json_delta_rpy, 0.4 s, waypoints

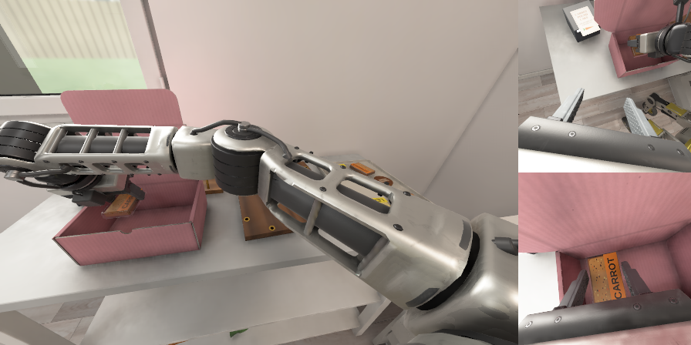R 558 112 955, 52 -16 -84, -30 -95 0, 57. L 453 354 1112, 36 -35 -87, -70 -72 0, 70. Base. Head -26 32. Camera 120 -39 1228, 76 -37 -53, -44 -90 0

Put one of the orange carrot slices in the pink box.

{"right": {"position": {"x": 10.4, "y": -3.3, "z": -65.6}, "rotation": {"roll": 0.0, "pitch": 0.0, "yaw": 0.5}, "grip": 0.50}, "left": {"position": {"x": 0.1, "y": -0.1, "z": 0.0}}, "base": {"forward": 0.0, "left": 0.1, "turn_left": 0.0}}
